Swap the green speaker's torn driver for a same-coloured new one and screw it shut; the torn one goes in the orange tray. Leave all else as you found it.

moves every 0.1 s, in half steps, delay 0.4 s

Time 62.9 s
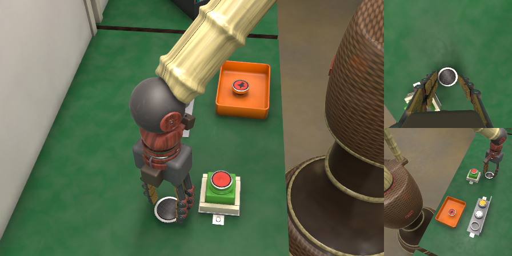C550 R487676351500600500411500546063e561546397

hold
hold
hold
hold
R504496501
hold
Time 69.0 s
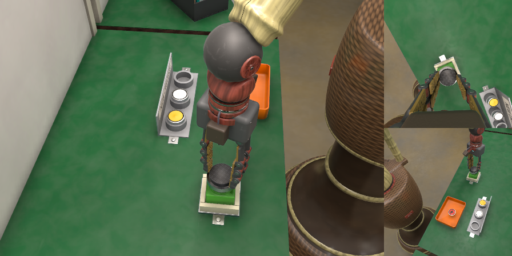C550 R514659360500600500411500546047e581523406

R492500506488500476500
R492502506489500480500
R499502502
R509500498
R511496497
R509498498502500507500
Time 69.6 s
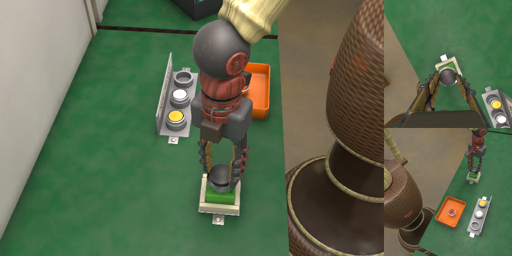C550 R513660360508600496412509546047e577524406

R507500498505500512500
R507500498508500515500
R507498498508500515500
R504498499
hold
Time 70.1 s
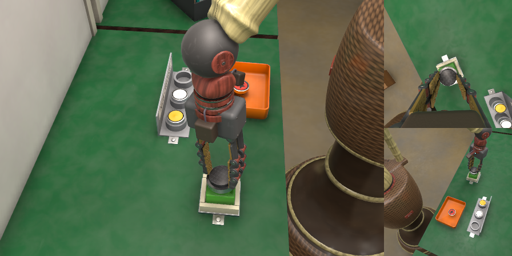C550 R513661360509599495412511546047e577525406

R502498501500500500500
Re505518504
R504496501
hold
hold
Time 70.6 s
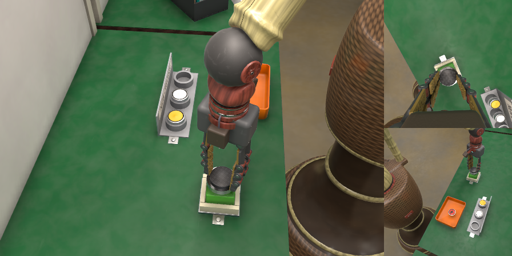C550 R514661359500600500411500546047e580524405

R502498501
R502502501
R501504502
R501506502
hold
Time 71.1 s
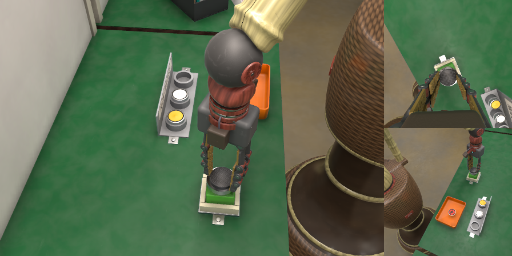C550 R514662359500600500411500546047e581525405

hold
R504500501500500500521
hold
hold
hold
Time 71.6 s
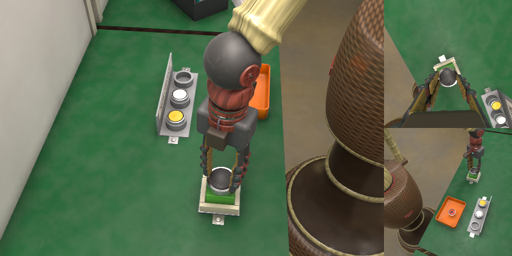C550 R514663359500600500411500546047e580525405

hold
hold
hold
hold
R502496501500494500500
R502496501500468500500
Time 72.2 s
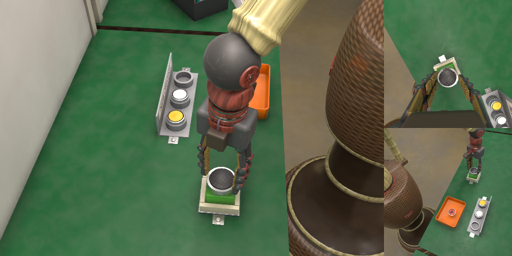C550 R514664359500600500411500546063e580526405

R502498501500438500500
R501500502500422500500
R503500503500418500500
R504500501499418502500
R504500501499416502500
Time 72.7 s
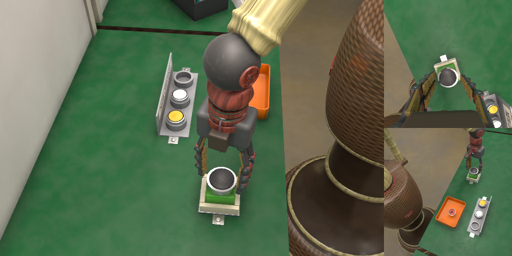C550 R514663359500600500405500533068e580526405

R502498501502416501500
R502498501502418501500
R502500501500418500500
R502500501500418500500
R502498501499418502500
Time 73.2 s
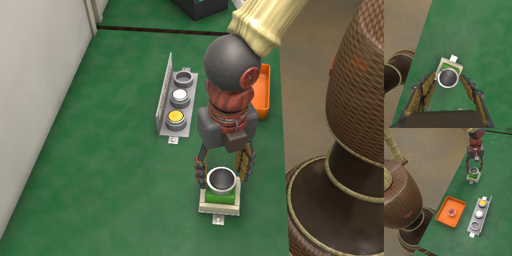C550 R514664360500600500405500468068e580525405

R502498501499418502500
R504500501500418500500
R502500501500418500500
R502500501500418500500
R504498501499424502500
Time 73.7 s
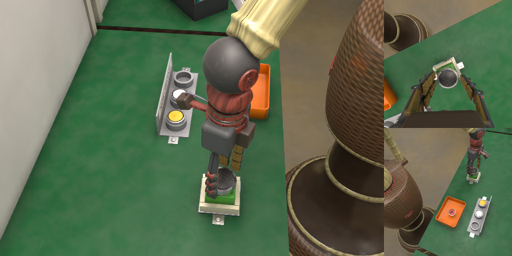C550 R514665360500600500458500409068e579526404

R504498501501450502500
hold
R502496501500498500500
hold
hold
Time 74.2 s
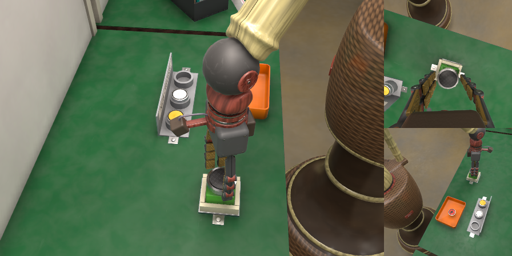C550 R514666359500600500527500404068e578525404

hold
hold
R503496503
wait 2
R504496501
hold
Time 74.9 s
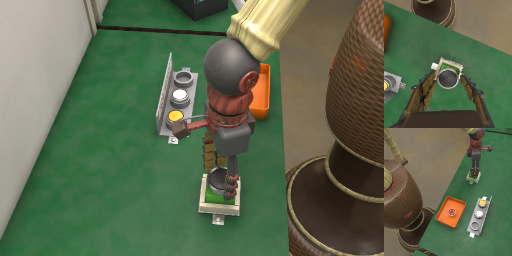C550 R514666359500600500530500405068e578525404

hold
R502496501500500500480
hold
hold
hold
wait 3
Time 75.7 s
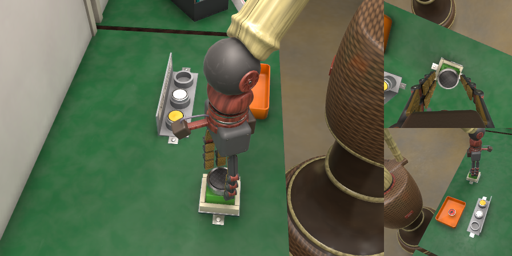C550 R514666360500600500530500405068e579525404

hold
hold
hold
R504496501500524500500
R504496501500568500500
